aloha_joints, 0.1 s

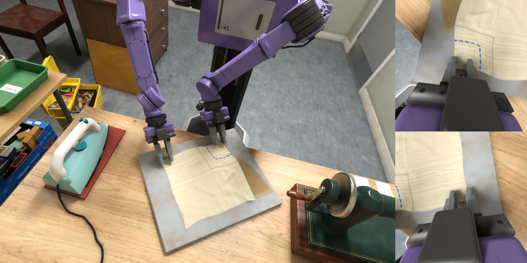R joints 113 21 23 92 -38 4 -19, 617 -137 793, 51 40 -77, 62 -78 1, 24. L joints 110 -13 42 95 -76 -81 170, 483 28 793, 50 40 -77, 62 -78 0, 24. Torso joints 714. Camera 1010 14 1464, -63 -9 -77, -25 97 9
[1.928, -0.229, 0.727, 1.661, -1.320, -1.416, 2.963, 0.26, 1.973, 0.362, 0.405, 1.611, -0.661, 0.078, -0.332, 0.26, 0.714]

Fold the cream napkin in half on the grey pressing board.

[1.918, -0.228, 0.724, 1.650, -1.319, -1.409, 2.963, 0.26, 1.962, 0.373, 0.416, 1.605, -0.664, 0.065, -0.332, 0.26, 0.714]
